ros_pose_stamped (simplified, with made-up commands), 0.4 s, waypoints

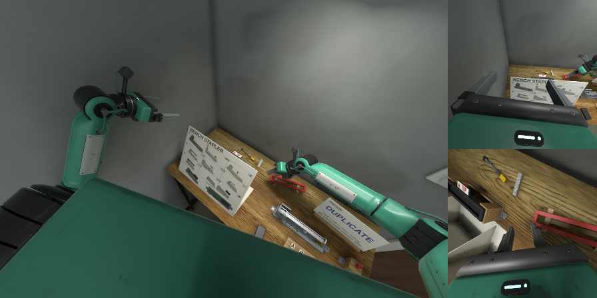R 589 -97 89, 10 47 -88, 31 -85 -42, 37. L 492 375 474, 77 -29 -57, -41 -91 -9, 110. Base. Camera 125 25 836, 57 19 -80, 32 -95 0
right_pose: {position: {x: 0.5889, y: -0.0966, z: 0.0892}, orientation: {x: -0.959, y: -0.142, z: -0.086, w: 0.231}}
right_gripper: {position: 0.0369}
left_pose: {position: {x: 0.4922, y: 0.3755, z: 0.4740}, orientation: {x: 0.861, y: -0.206, z: 0.462, w: 0.060}}
left_gripper: {position: 0.1100}
base: {forward: 0.0000, left: 0.0000, turn_left: 0.000}

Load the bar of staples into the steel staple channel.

right_pose: {position: {x: 0.6447, y: -0.0494, z: 0.0667}, orientation: {x: -0.977, y: 0.025, z: -0.180, w: 0.115}}
left_pose: {position: {x: 0.4922, y: 0.3760, z: 0.4739}, orientation: {x: 0.861, y: -0.206, z: 0.462, w: 0.061}}
base: {forward: 0.0000, left: 0.0002, turn_left: 0.000}
